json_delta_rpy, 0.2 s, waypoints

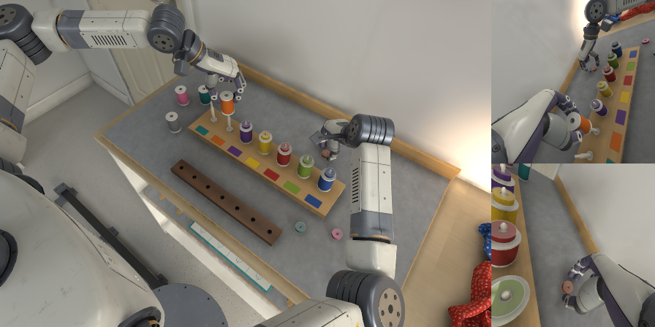R 681 -129 33, 0 0 -100, 71 71 0, 33, tips 15 23 125, 23 71 126, 6 71 125, -10 40 66, -22 39 60. L 569 140 159, 1 -2 -100, -77 64 -2, 28, tips 15 -25 124, 23 -69 126, 6 -68 126, -10 -42 56, -22 -41 51. Camera 167 -262 672, 43 37 -82, 63 -78 -2

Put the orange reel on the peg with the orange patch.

{"right": {"position": {"x": 0.0, "y": 0.0, "z": -6.0}, "rotation": {"roll": 0.0, "pitch": -0.1, "yaw": 0.0}, "thumb": {"thumb_x": 0.1, "thumb_y": -0.3, "thumb_z": 0.0}, "index": {"index_x": 0.0, "index_y": -0.1, "index_z": 0.0}, "middle": {"middle_x": 0.0, "middle_y": -0.1, "middle_z": 0.0}, "ring": {"ring_x": 0.0, "ring_y": 0.0, "ring_z": 0.1}, "little": {"little_x": 0.2, "little_y": 0.0, "little_z": 0.1}}, "left": {"position": {"x": 0.0, "y": 0.0, "z": -21.0}, "grip": 0.14, "thumb": {"thumb_x": 0.8, "thumb_y": -11.3, "thumb_z": -2.7}, "index": {"index_x": -0.6, "index_y": 5.6, "index_z": -1.1}, "middle": {"middle_x": -0.1, "middle_y": 6.5, "middle_z": -2.0}, "ring": {"ring_x": -0.2, "ring_y": -0.3, "ring_z": -0.4}, "little": {"little_x": 0.5, "little_y": 0.0, "little_z": 0.0}}}
